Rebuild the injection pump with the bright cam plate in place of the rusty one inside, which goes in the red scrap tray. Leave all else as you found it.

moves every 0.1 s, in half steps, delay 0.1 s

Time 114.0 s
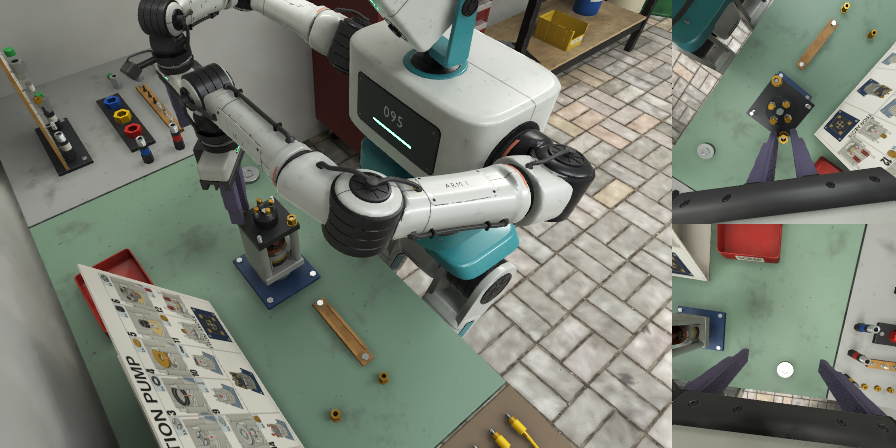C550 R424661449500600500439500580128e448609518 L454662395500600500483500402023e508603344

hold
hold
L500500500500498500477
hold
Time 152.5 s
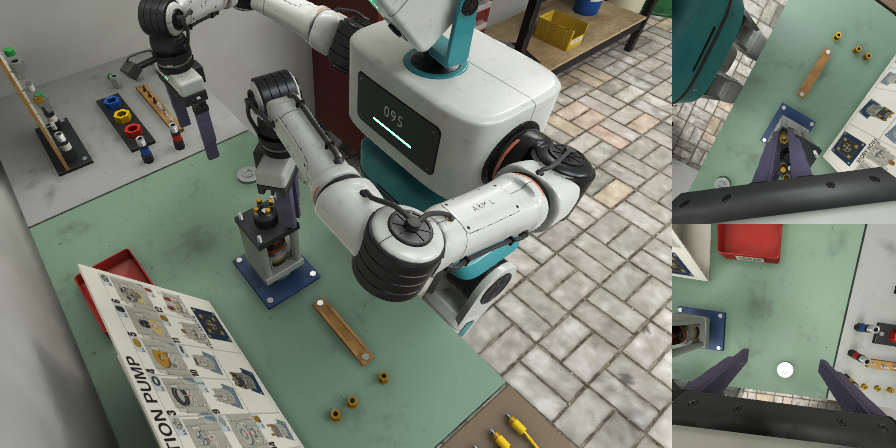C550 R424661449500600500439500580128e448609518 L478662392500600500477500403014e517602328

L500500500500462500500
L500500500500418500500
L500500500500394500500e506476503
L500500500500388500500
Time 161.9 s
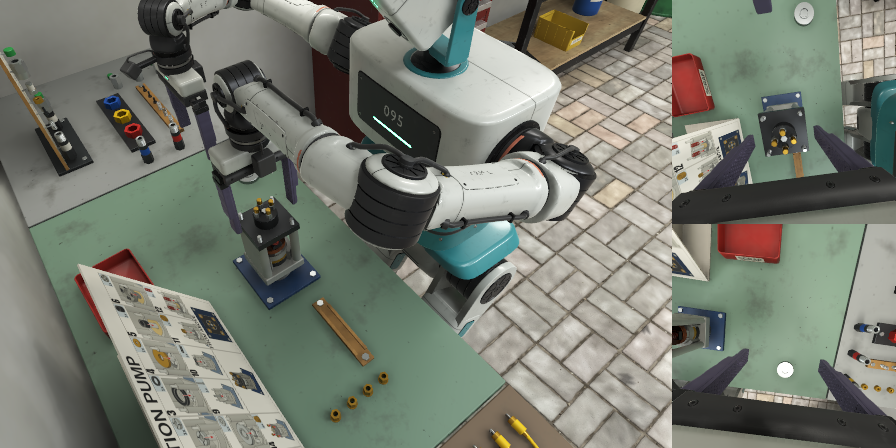C550 R424661449500600500439500580128e448608518 L466661394500600500579500561108e515591337

L498534500
L502520500
L502506500
hold
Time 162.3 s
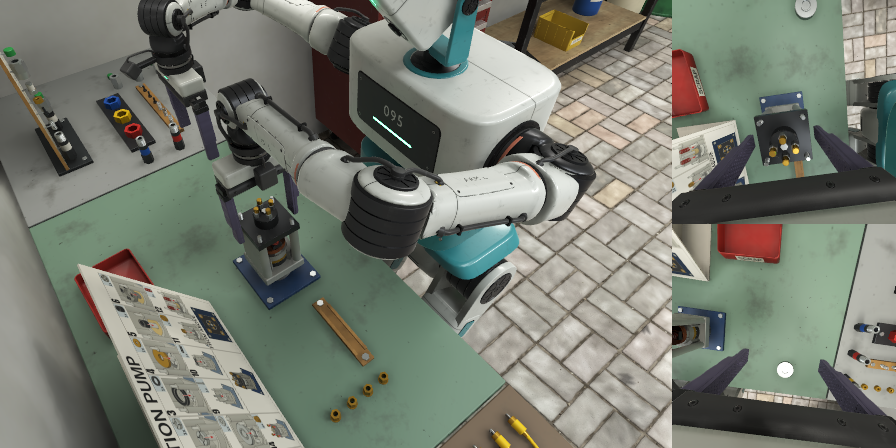C550 R424661449500600500439500580128e448608518 L466667394500600500579500561108e514594336

L498500500
L498500500500500500460
L500500500500500500460
L500500500500500500460
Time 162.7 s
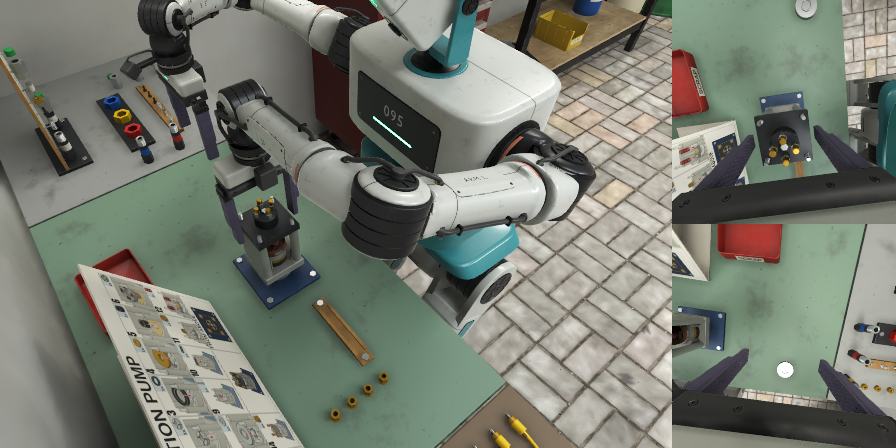C550 R424661449500600500439500580128e448608518 L466667394500600500579500561108e514595336

hold
L500500500500500500460
L500500500500500500490
L500496500500500500490
L500474500500500500490
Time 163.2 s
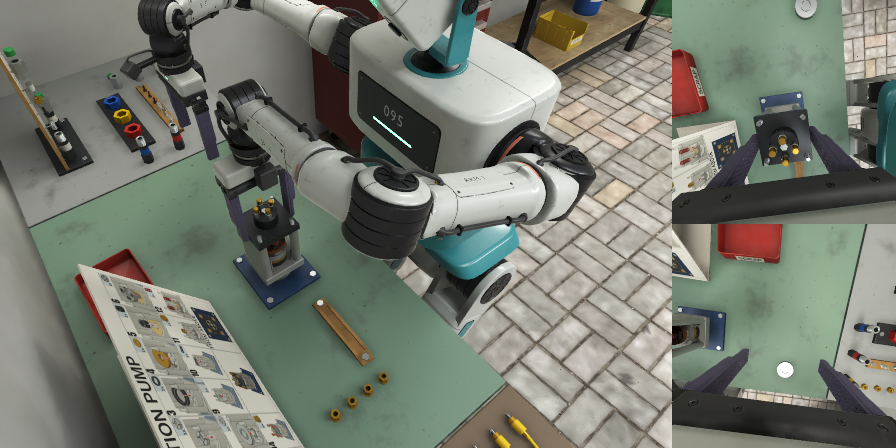C550 R424661449500600500439500580128e448608518 L466667394500600500579500561090e514595336

L500446498
L501422494e516462500
L506420483e521460495
L514436453e532474468
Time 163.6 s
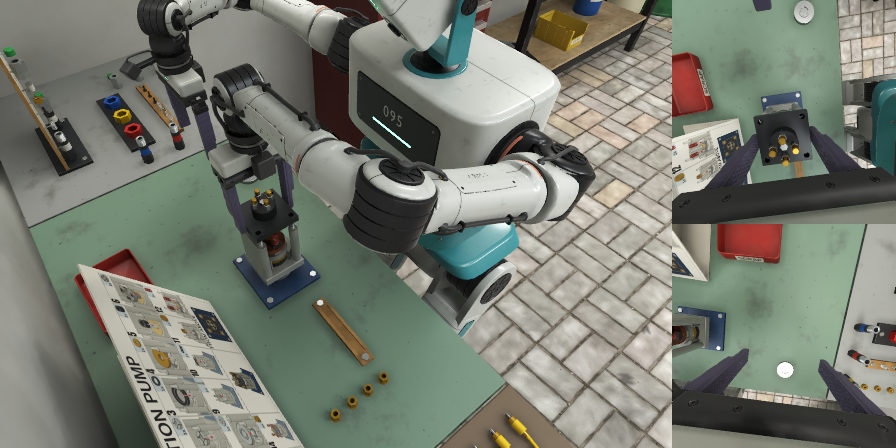C550 R424661449500600500439500580128e448608518 L466659393500600500579500561090e515591337

L522466424e544492443
L528500407e549508430
L531526403e552520428
L530542407e551528432
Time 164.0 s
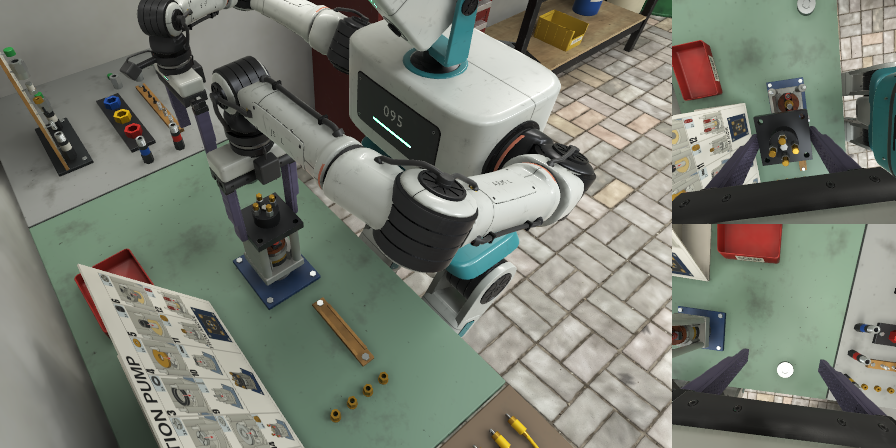C550 R424661448500600500439501580128e448608518 L470652379500600500579500561090e524589326

L528552413e550532440
L525562419e547536448
L524568426e542540455
L520576436e537540462
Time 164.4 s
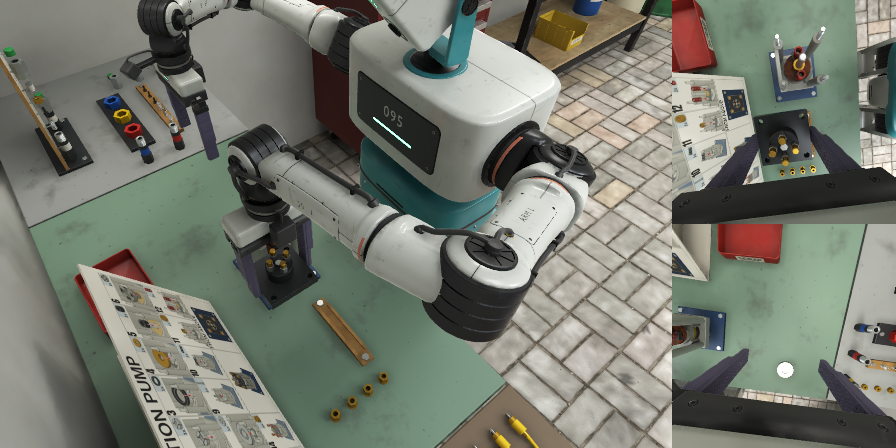C550 R424661448500600500439501580128e448608518 L477665359500600500579500561090e535597312

L517582444e532540470
L516590456e523544477
L512592467e514546484
L507590481e505544491
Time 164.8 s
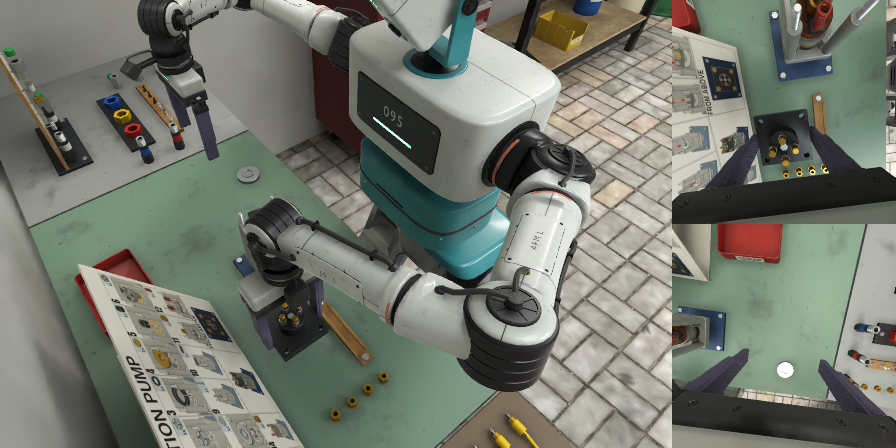C550 R424661448500600500439500580128e448608518 L480685347500600500579500561090e542607305

L503580492e494540499
L500556498e494526501
L500530500e496516501
L500506502e500506500
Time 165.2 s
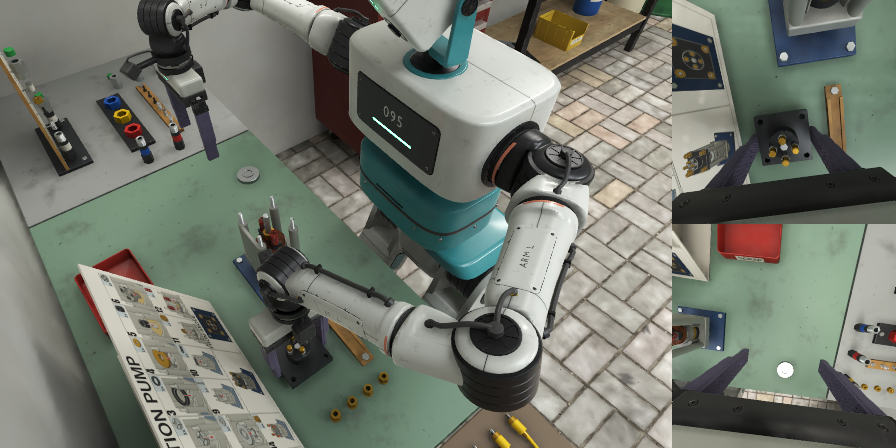C550 R424661448500600500439500580128e448609518 L482704344500600500579500561090e542616304

L502498502e500502500
Le500496500
hold
hold
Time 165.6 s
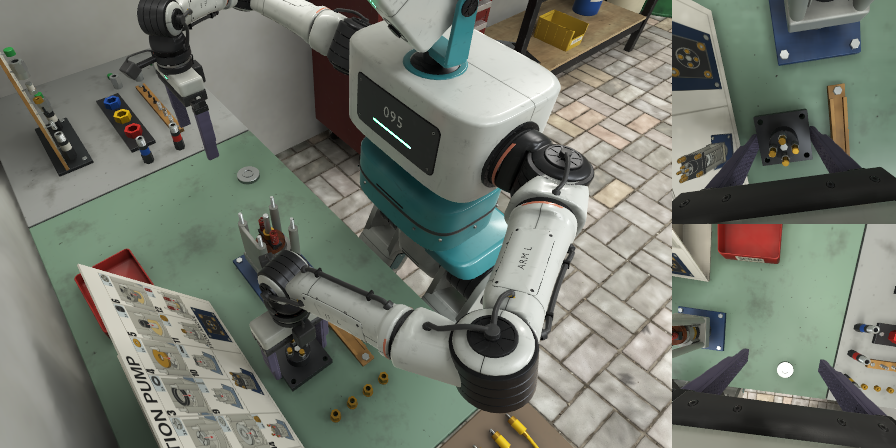C550 R424660448500600500439500580128e448608518 L481705344500600500579500561090e541616304

L500492500
hold
hold
hold
L500500500500500500518
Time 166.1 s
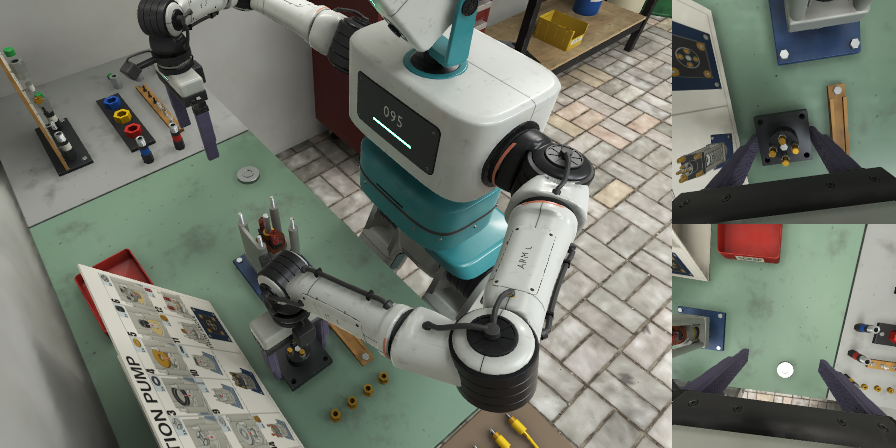C550 R424661448500600500439500580128e448609518 L481705344500600500579500561090e541616304

hold
hold
hold
hold
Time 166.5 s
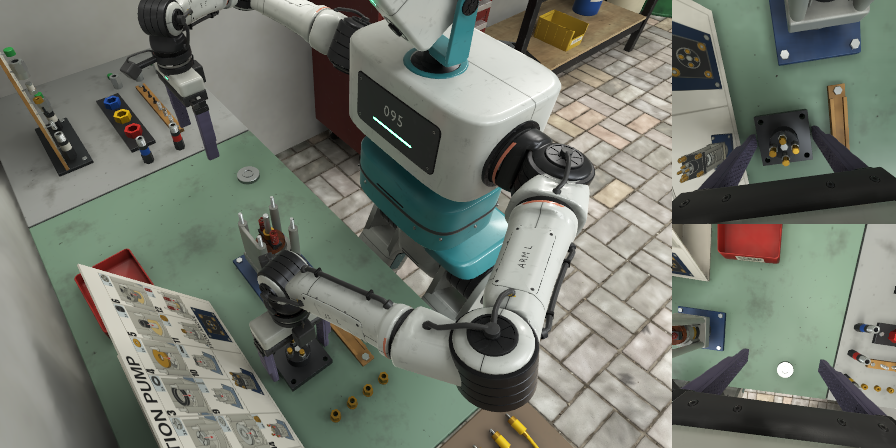C550 R424661449500600500439500580128e448608518 L481705344500600500579500561108e541616304

hold
L502500500
L500484500
L500460502
L496428514
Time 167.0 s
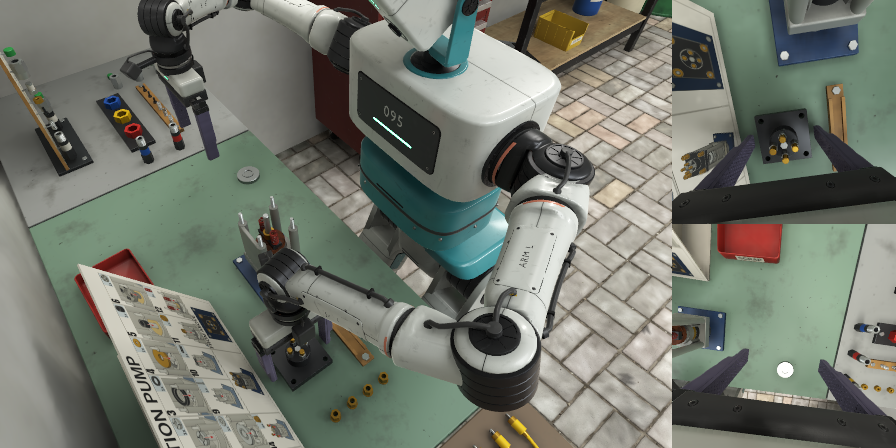C550 R424661449500600500439500580128e448608518 L481703344500600500579500561108e542616304

L493402525
L488396545e482446518
L482400560e468442530
L479406572e459448539
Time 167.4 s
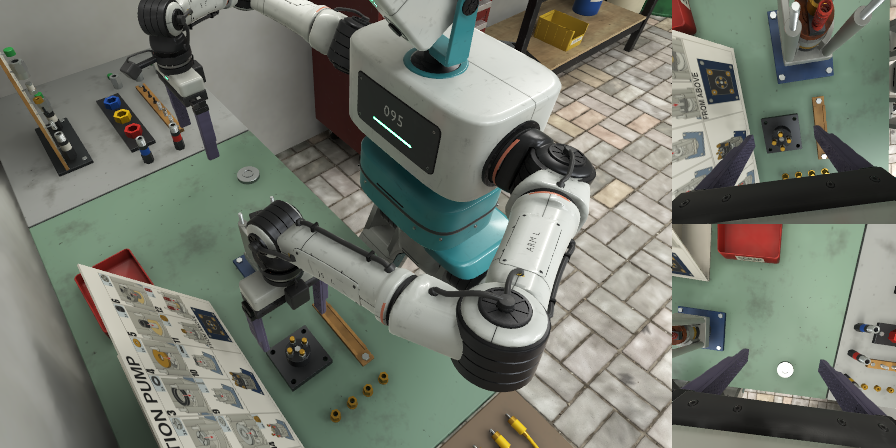C550 R424660448500600500439500580128e448608518 L479682351500600500579500561108e540607306

L476414580e454454546
L472422587e448456556
L472428593e448460562
L471436597e447464570
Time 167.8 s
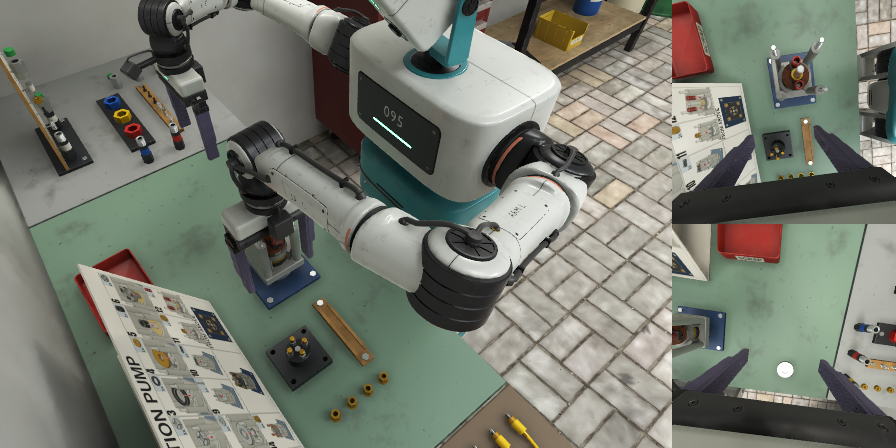C550 R424661449500600500439500580128e448608518 L474664369500600500579500561108e530596316

L469446601e448470576
L472466591e454480573
L478488576e464490560
L486510547
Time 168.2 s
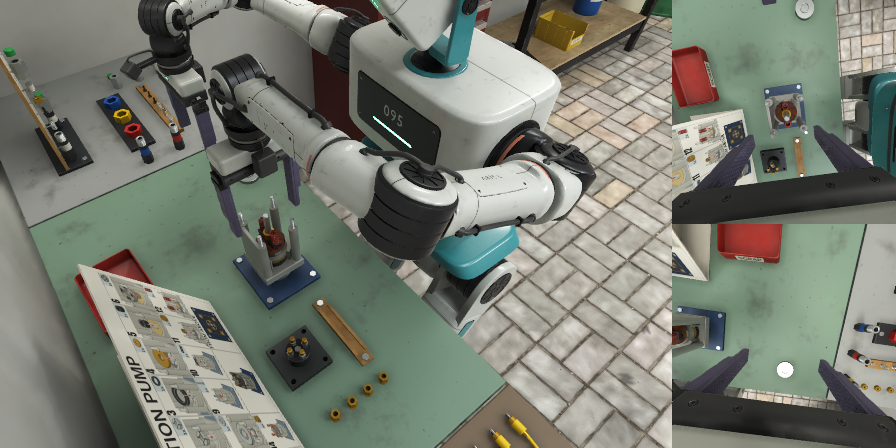C550 R424661449500600500439500580128e448608518 L468654389501600499579500561108e519589332

L493528521
L497526506
hold
hold
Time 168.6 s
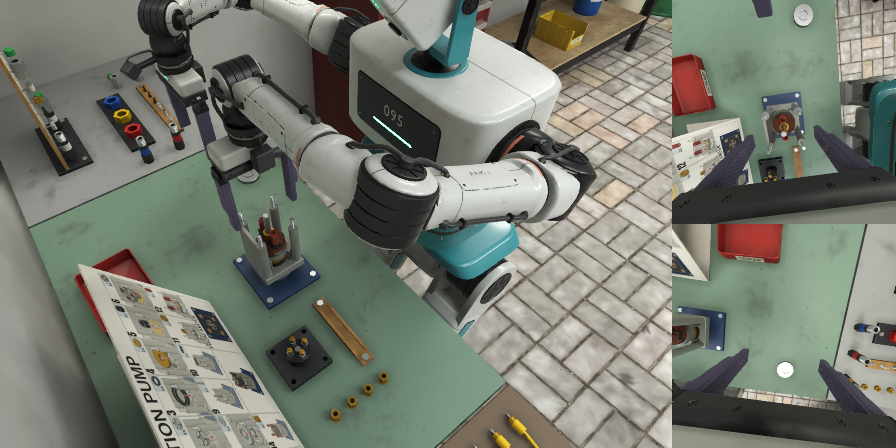C550 R424661448500600500439500580128e448608518 L466658394500600500579500561108e515591337

hold
L500516498500500500460
L498532498500500500460
L498540500500500500460
L500536502500500500460
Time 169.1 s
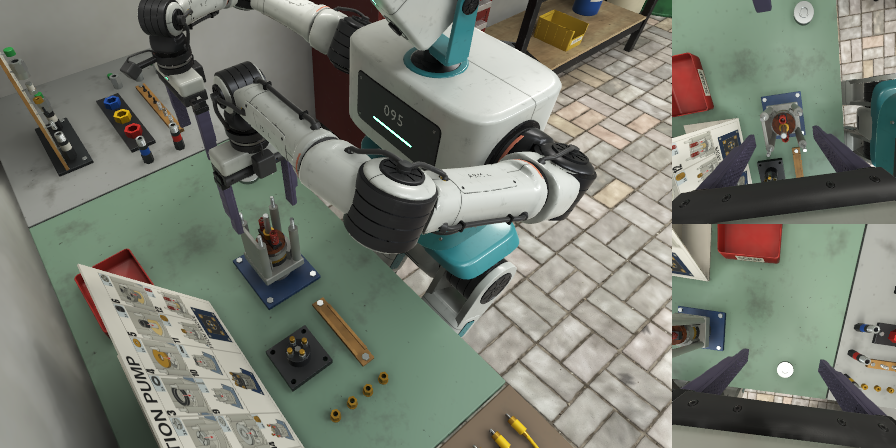C550 R424661449500600500439500580128e448608518 L466662394500600500579500561093e514593337

L502522500500500500460
L500506500500500500462
hold
hold
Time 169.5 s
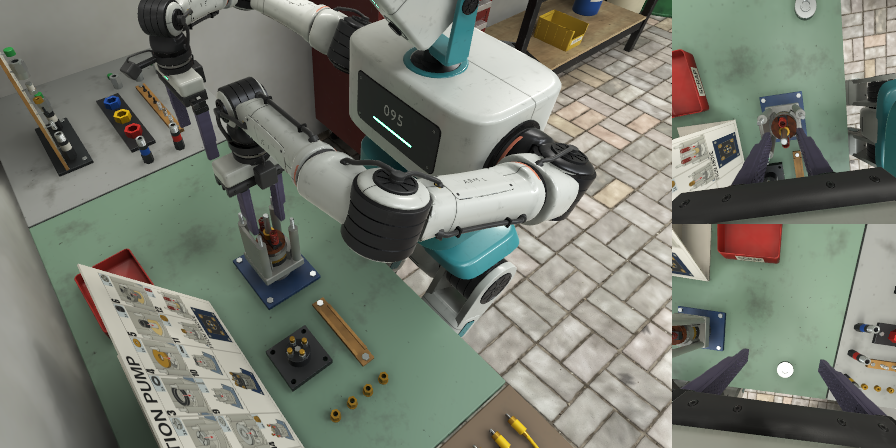C550 R424661449500600500439500580128e448608518 L466667394500600500579500561036e514595336

hold
hold
R500500500500498500460 L500500500500500500470
R500500500500498500460
R500500500500500500460
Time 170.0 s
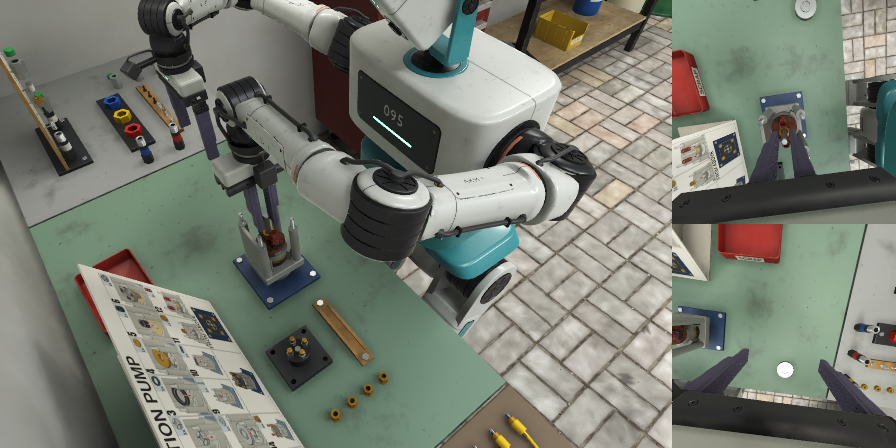C550 R424661449500600500439500579128e448608518 L466666394500600500579500561011e514595336

hold
hold
R500500500500500500468
hold
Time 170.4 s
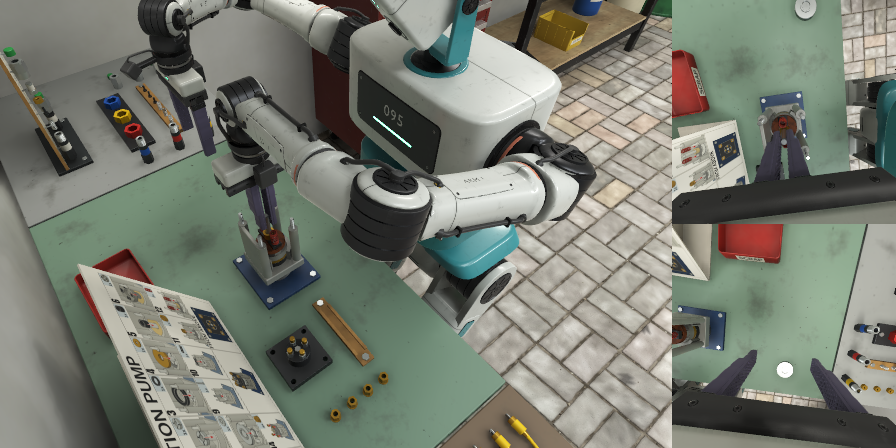C550 R424661449500600500439500579088e448608518 L466666394500600500579500561011e514595336

hold
hold
hold
R508498489 L502490498
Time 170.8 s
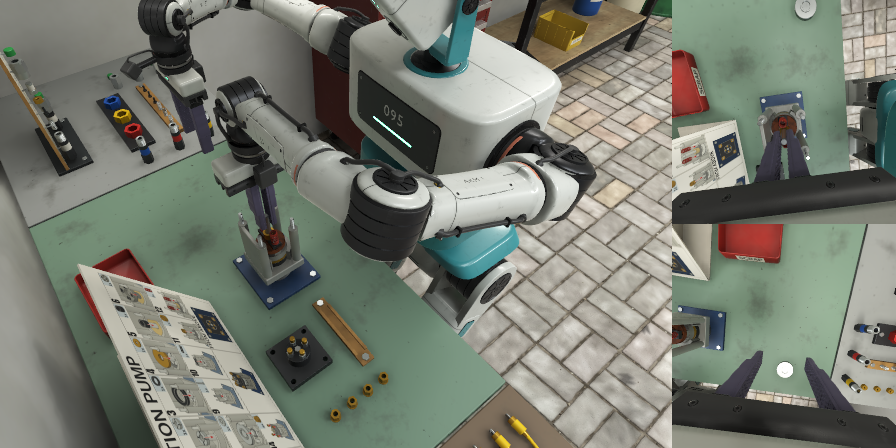C550 R424661449500600500439500579077e448608518 L466666394500600500579500561011e514595336

R522496471500500502500 L505468495
R541494447497500504500 L517452478e525472479
R560492423497500506500 L537450450e544470453
R571490406497500506500 L556462427e562480429
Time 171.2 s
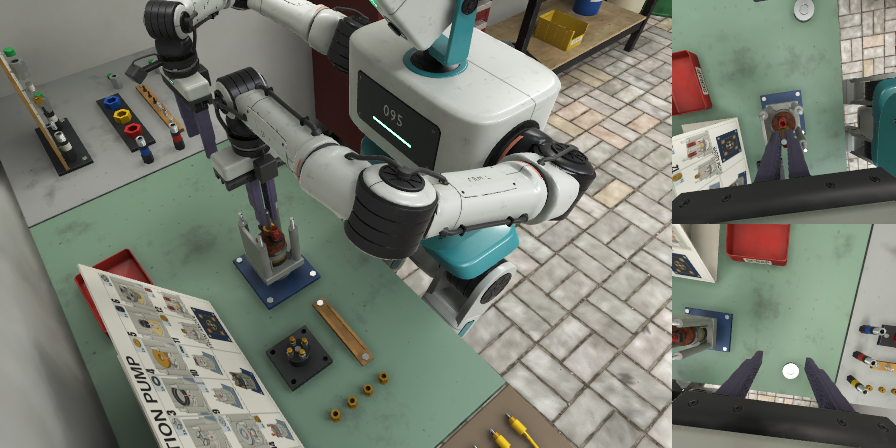C550 R429660442499600499439500579077e446606515 L468661392500600500579500561011e516592335

R573490401496500503500 L568478408e576494415
R575494401494500503500 L573492401e584504414
R575498403495500505500 L575498401e593510417
R575504403495500505500 L575504401e598516426
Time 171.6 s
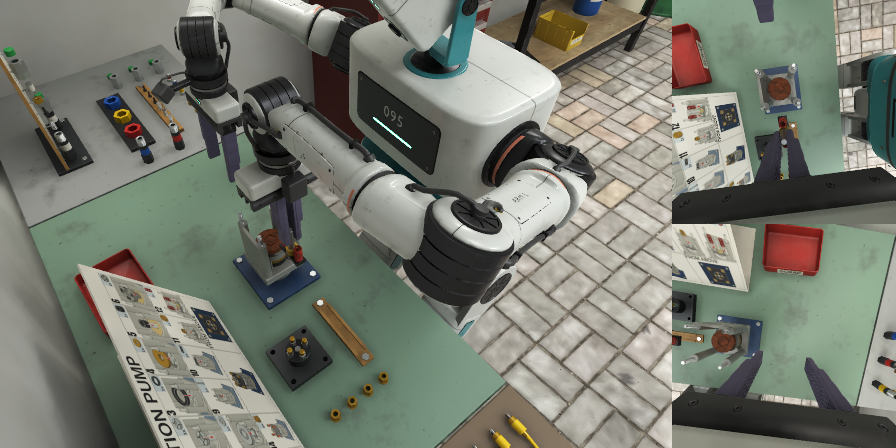C550 R445658422495600496439500579077e439598498 L481655374500600500579500561011e532590317

R573510403494500503500 L575508401e603520435
R566522410494500503500 L566508414e596522448
R556538425496500503500 L551508436e573520465
R539550449496500501500 L531506460e545512482
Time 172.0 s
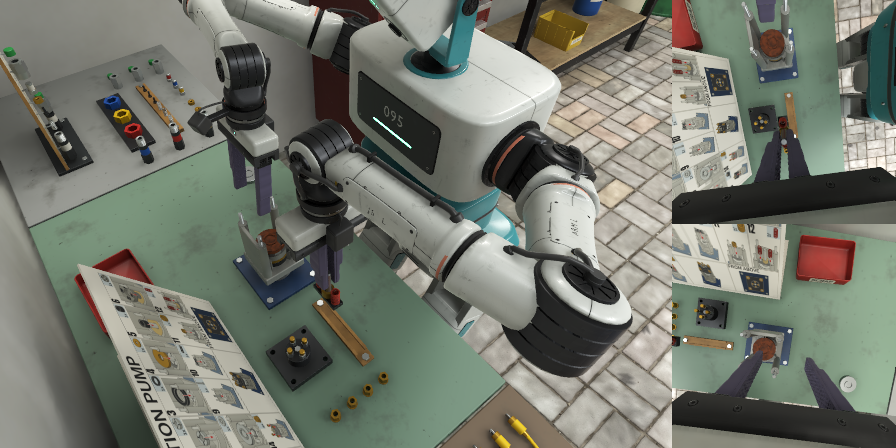C550 R460660401490599494439499580077e436591474 L497657353499600500579500561011e554594303

R518554474496500501500
R505542493 L500498498500500500500
R502520498
hold
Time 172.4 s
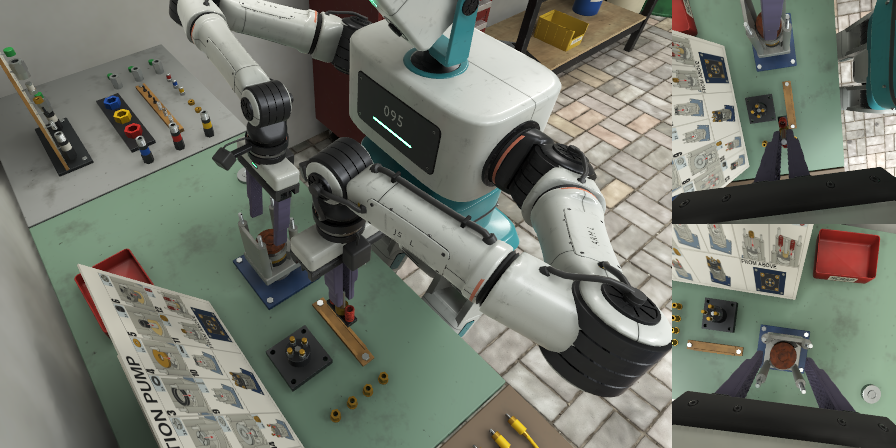C550 R466671394489599492440500580077e436593464 L501658348500600500579500561011e560596301

hold
L500500500
hold
R498500500
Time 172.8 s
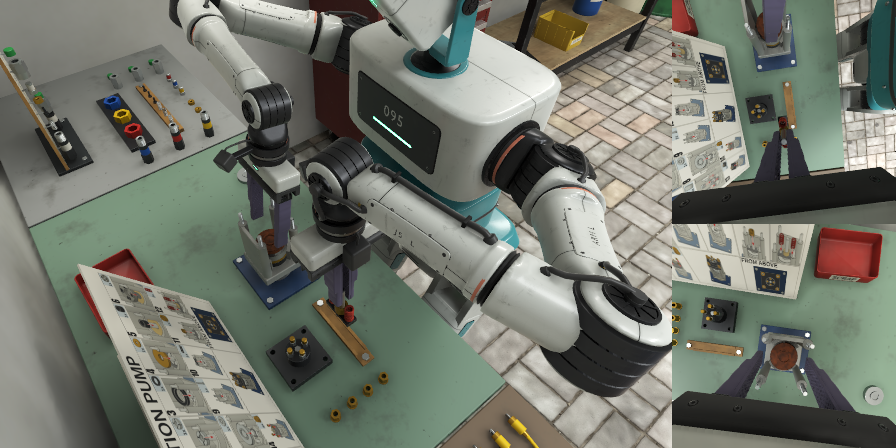C550 R466671394489599492439500580077e436593464 L501658348500600500579500561011e560596301

R498508500
R498518500
R498524500
R498528500
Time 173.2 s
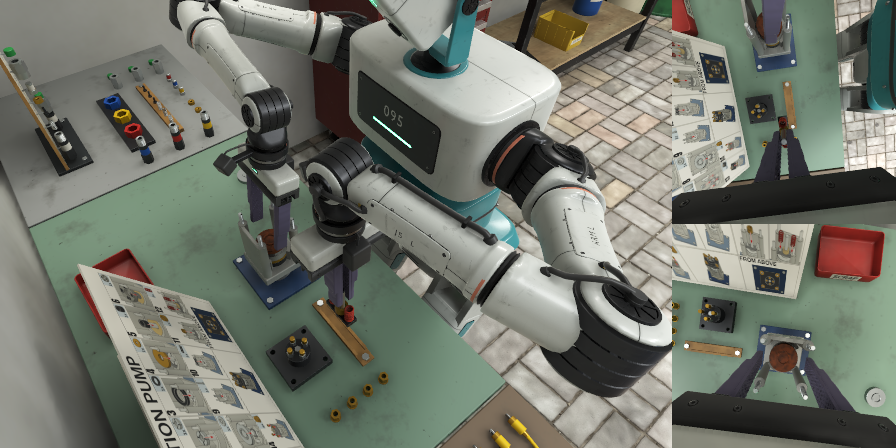C550 R466674394489599492439500580077e435594463 L501658348500600500579500561011e560596301

R500530500
R500528500
R500518500
Re502496498
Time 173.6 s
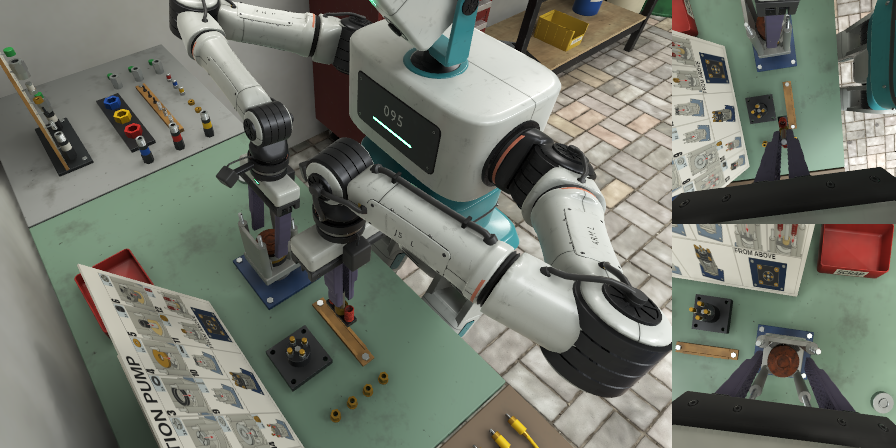C550 R466680394489599492439500580077e434598462 L501658348500600500579500561011e560596301

hold
hold
R502500500500500500460
R500500500500500500460
R500500500500500500460
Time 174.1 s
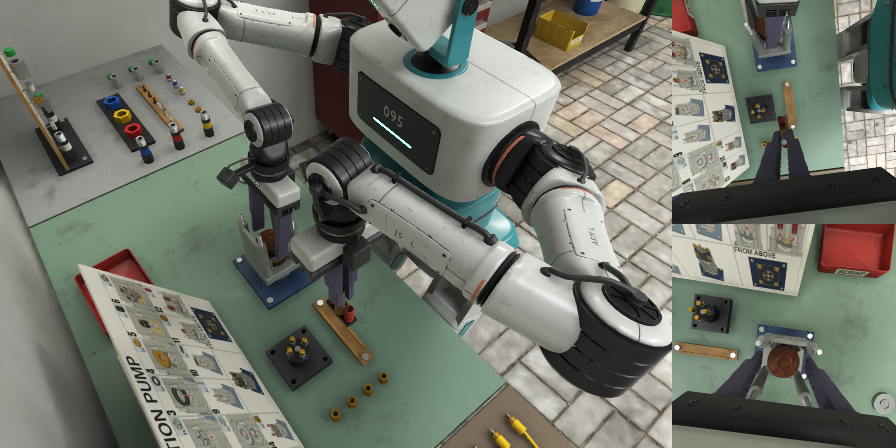C550 R466680394489599492439500580077e435597462 L501658348500600500579500561011e560596301

R500500502500500500460
R500500502500500500460
R500500500500500500490
R500496500500500500490
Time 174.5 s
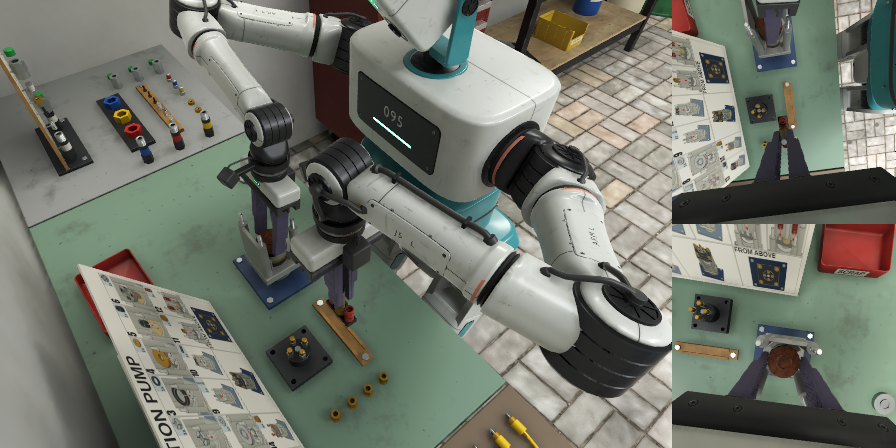C550 R466680394489599491439500580057e435597462 L501658348500600500579500561011e560596301

R500476500500500500490
R500448500
R500418500
R498398500
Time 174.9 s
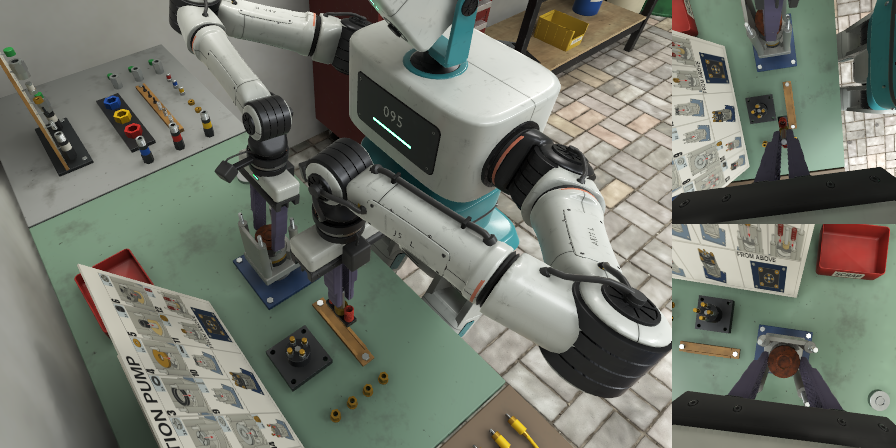C550 R466675394489599491439500579057e435595463 L501658348500600500579500561011e560596301

R492406499e514460516
R480428495e512468514
R451452490
R419470483
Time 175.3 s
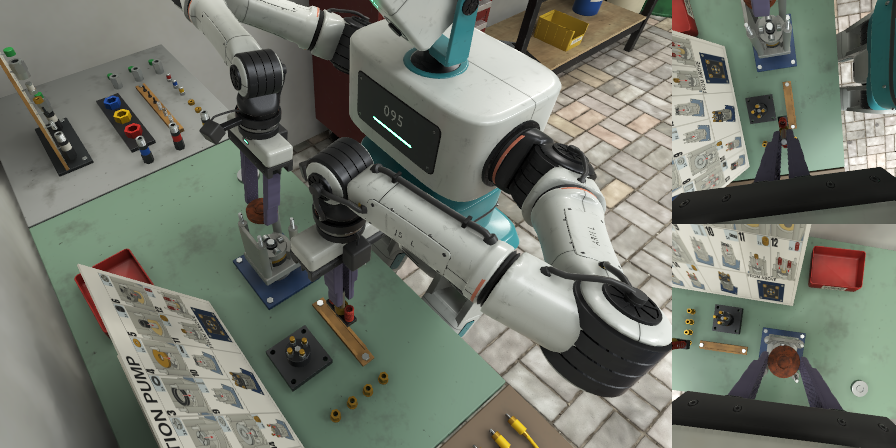C550 R464656394489599491439500580057e438587467 L501658348500600500579500561011e560596301

R396492480
R386506479
R384516477e491524495
R384524477e492522487
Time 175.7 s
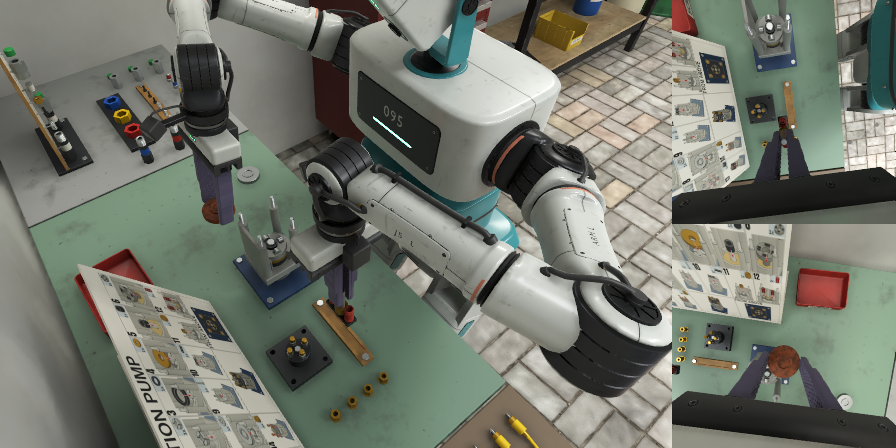C550 R443653389490599492439501580057e436591469 L501658348500600500579500561011e560596301

R386534477e492524481
R388540475
R392546478
R394552478
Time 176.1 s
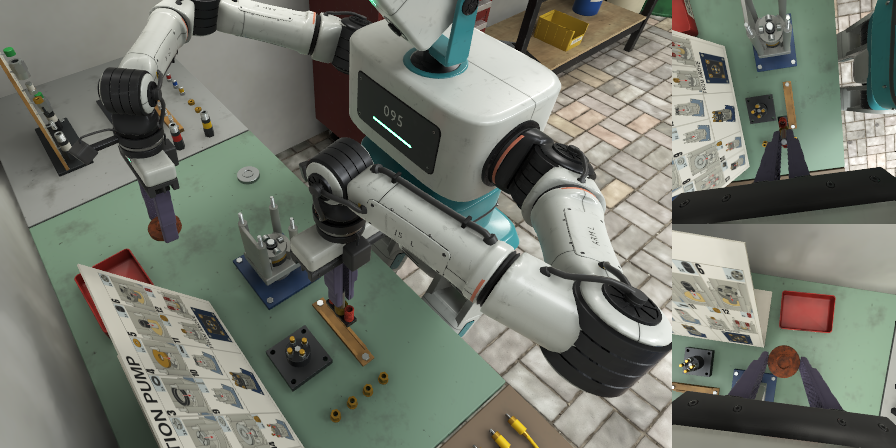C550 R418660384490599492439501580057e434597464 L501658348500600500579500561011e560596301

R398562479
R406570478
R420582481
R437590486
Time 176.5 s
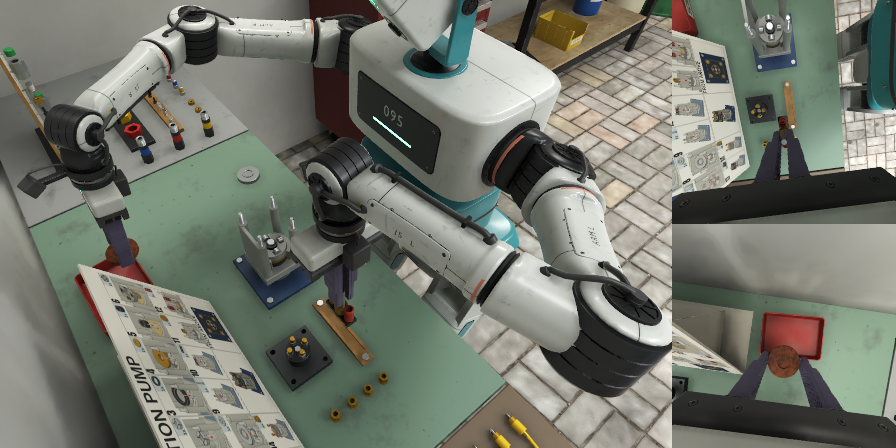C550 R396673380490599492439501580057e434606454 L501658348500600500579500561011e560596301

R463580491
R485560494
R497530496
R500510498
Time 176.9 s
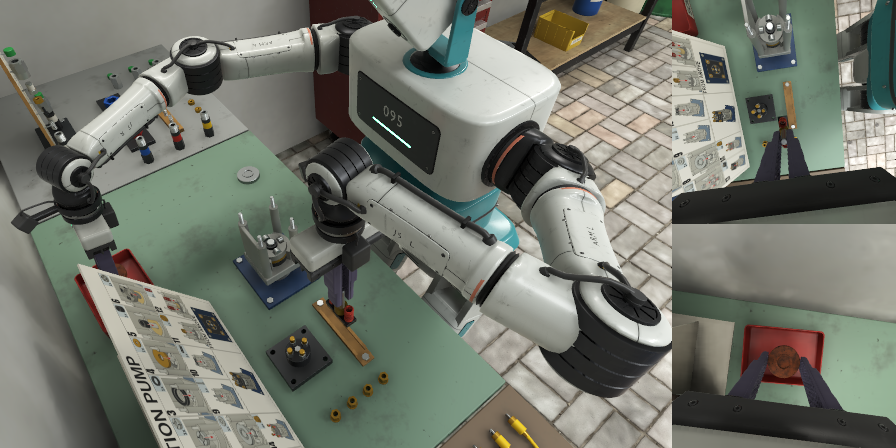C550 R387690378489599492439500580057e435616447 L501658348500600500579500561011e560596301

hold
hold
hold
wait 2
R500514500
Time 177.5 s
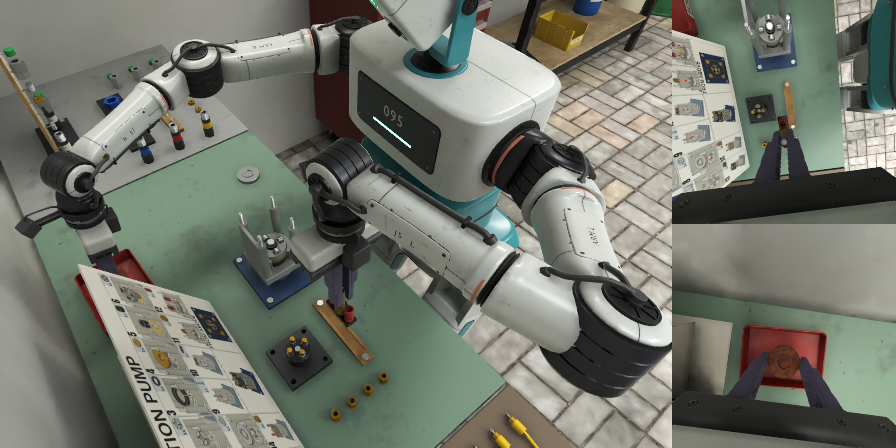C550 R387691378489599492439500580057e435617447 L501658348500600500579500561011e560596301

R500532500
R500546500
R500548500
R502536500
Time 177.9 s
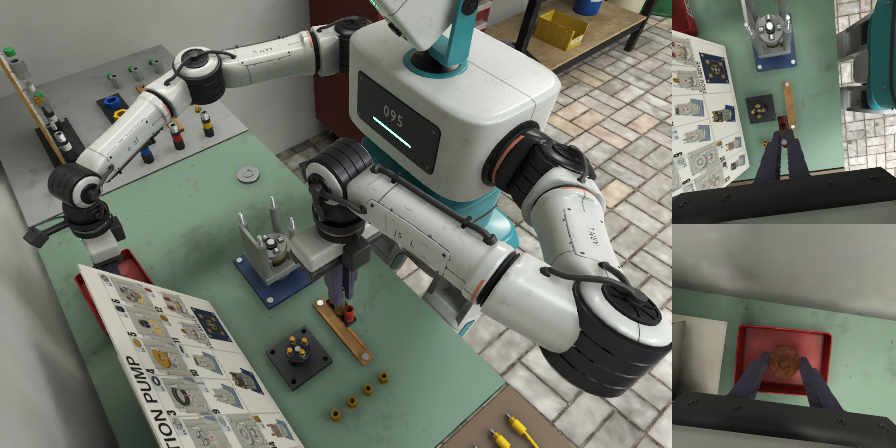C550 R387699378489599491439500580057e435620446 L501658348500600500579500561011e560596301

R502522500
R500510500
hold
hold
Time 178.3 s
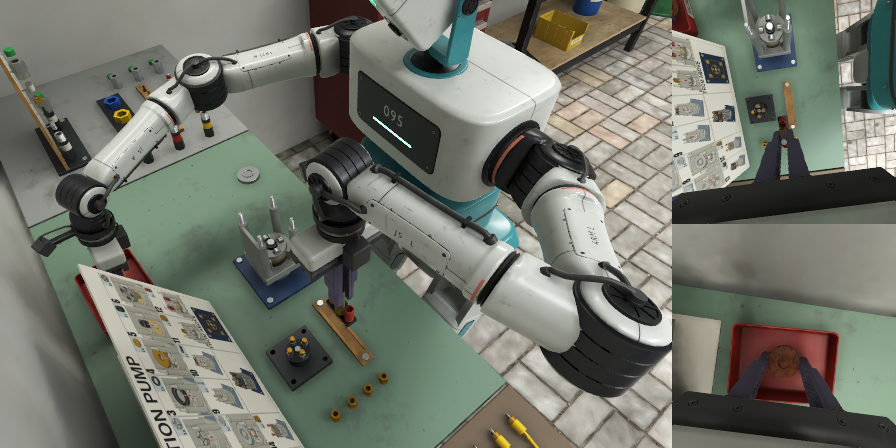C550 R387704378489599491439500580057e435623446 L501658348500600500579500561011e560596301

R500500500500498500520
hold
R502500500500500500500
hold
R500496500
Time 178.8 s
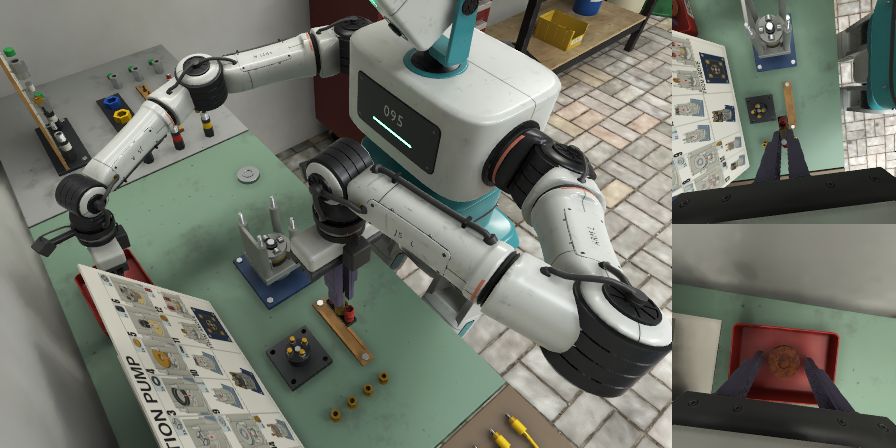C550 R387704378489599491439500579077e435623446 L501658348500600500579500561011e560596301

R500476500
R500450502
R505432511
R515426522502502498500
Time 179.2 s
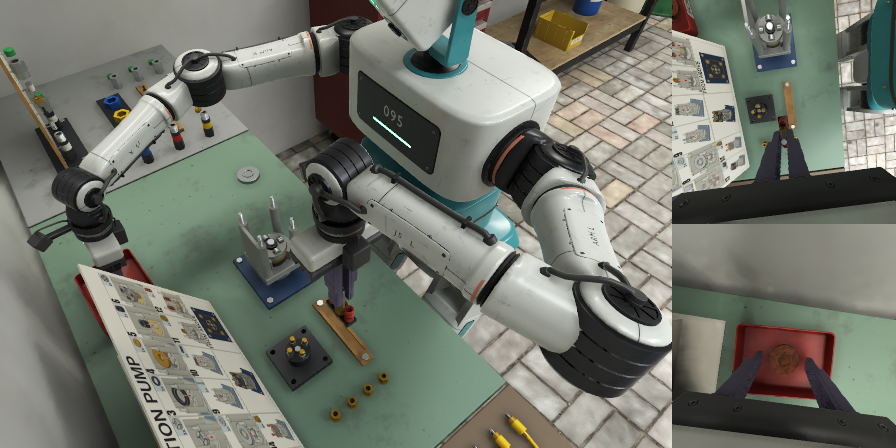C550 R387698378489599491439500579077e435620447 L501658348500600500579500561011e560596301

R530432550503504496500e487450567
R546442577503506496500e485452597
R558456598503506496500e491460616
R563468605503506494500
